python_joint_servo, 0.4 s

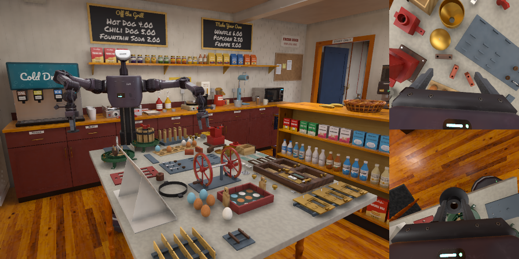R joints 116 49 -124 85 -77 18 -145, 537 -338 283, 0 0 -100, -100 3 0, 33. L joints 113 78 -127 74 -69 2 -50, 465 603 219, 13 12 -98, 69 -72 1, 101. Torso joints 857. Base. Camera 2260 65 621, -95 24 -22, 25 97 -1
right.servo_j([2.017, 0.850, -2.162, 1.477, -1.348, 0.306, -2.532])
right.gripper.move(0.033)
left.servo_j([1.979, 1.358, -2.217, 1.291, -1.212, 0.038, -0.868])
left.gripper.move(0.101)
torso.move(0.857)
base.move(0.000, 0.000, 0.000)

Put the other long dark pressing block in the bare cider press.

right.gripper.move(0.000)
left.servo_j([1.668, 1.309, -2.117, 1.080, -1.017, 0.118, -0.925])
